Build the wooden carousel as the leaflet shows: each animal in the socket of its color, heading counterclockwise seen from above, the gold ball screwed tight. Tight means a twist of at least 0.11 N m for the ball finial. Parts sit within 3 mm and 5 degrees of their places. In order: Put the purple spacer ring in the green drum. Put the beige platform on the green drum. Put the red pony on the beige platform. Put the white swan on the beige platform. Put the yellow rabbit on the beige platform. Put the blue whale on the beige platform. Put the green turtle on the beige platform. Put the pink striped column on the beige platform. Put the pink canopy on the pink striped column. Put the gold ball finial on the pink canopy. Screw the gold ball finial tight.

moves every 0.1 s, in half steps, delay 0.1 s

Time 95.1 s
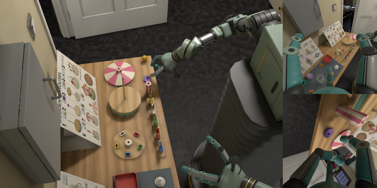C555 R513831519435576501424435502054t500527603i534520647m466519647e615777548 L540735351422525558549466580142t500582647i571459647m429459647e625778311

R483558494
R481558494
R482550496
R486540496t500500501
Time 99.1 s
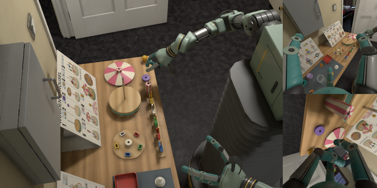C555 R507824519435576499424435499028t500528602i516511649m485510649e607773551 L540735351422525558549466580142t500582647i571459647m429459647e625778311

R530542505500508500500
R518524502
R510510501
hold
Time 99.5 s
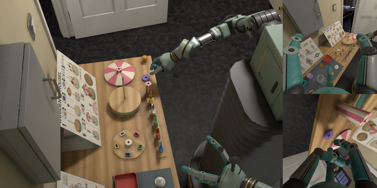C555 R511832520435576502424435502028t500528603i516511649m485510649e613777548 L540735351422525558549466580142t500582647i571459647m429459647e625778311

hold
hold
Ri508502499m492503499
hold
Ri508503499m493503499
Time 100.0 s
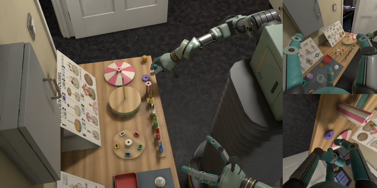C555 R512832520435576502424435502032t500528602i519512648m482511648e614777547 L540735351422525558549466580142t500582647i571459647m429459647e625778311

Ri508504499m492504499
Ri508505499m491505499
Ri509505499m491505499
Ri507504500m492504500
